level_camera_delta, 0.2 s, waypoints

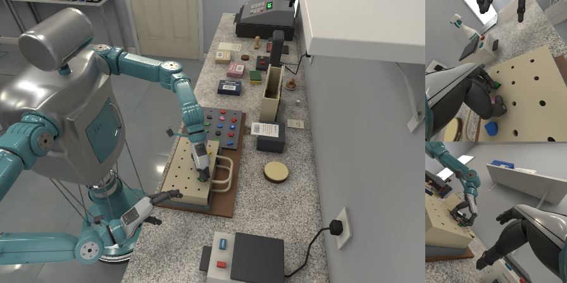R -134 704 409, 66 63 41, 52 -77 37, 96, tips 15 -12 123, 21 106 124, 4 106 125. L -43 778 585, 0 100 1, -37 -1 93, 10, tips 17 -28 106, 19 -62 102, 7 -43 74. Base. Camera 859, 0 72 70, 100 0 0

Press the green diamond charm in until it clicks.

R502501499500500500500 L499517504504500501503t500500500i498493509m500500500 B500500500
